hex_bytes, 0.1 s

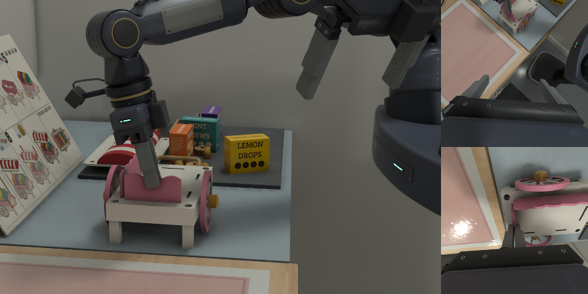R -97 339 1003, 24 97 -2, 12 -1 99, 3. L 141 130 718, -25 88 39, 85 0 53, 110. Base. Camera 444, 1 28 96, 100 -2 0

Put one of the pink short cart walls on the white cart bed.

80280C8048137FC7FCE22800800800800800800000800800800
